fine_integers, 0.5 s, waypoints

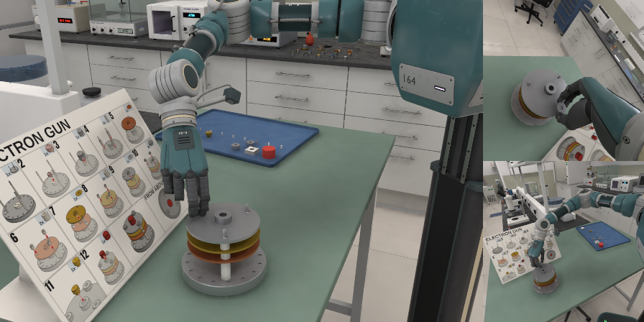R 566 -34 121, 0 0 -100, 23 97 0, 16, tips 13 30 124, 24 61 125, 6 60 125, -10 40 61, -21 39 55. Base. Camera 805 635 523, -40 -82 -41, -90 44 -1
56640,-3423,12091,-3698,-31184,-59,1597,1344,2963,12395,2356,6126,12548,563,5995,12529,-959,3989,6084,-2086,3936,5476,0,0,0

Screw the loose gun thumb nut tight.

56439,-3269,12226,-12415,-28794,-141,152,1676,4319,12031,2240,5274,12280,535,5108,12136,-959,4051,5811,-2105,4047,5168,3,3,-3
